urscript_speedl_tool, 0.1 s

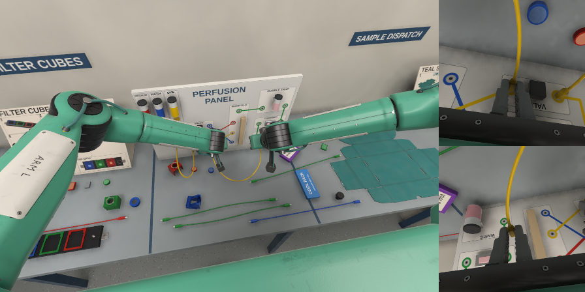R 152 601 495, -8 82 56, -99 0 -15, 10. L -37 685 545, -8 82 56, -99 1 -16, 10. Base. Camera 760, 0 78 63, 100 0 0

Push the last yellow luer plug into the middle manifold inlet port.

speedl(in_tool([0.000, 0.000, 0.000, 0.00, 0.00, 0.00]), a=5) # right
rq_move(255) # right
speedl(in_tool([-0.009, -0.002, 0.006, 0.00, 0.03, 0.00]), a=5) # left
rq_move(203) # left
set_base([-0.003, 0.000, 0.00])
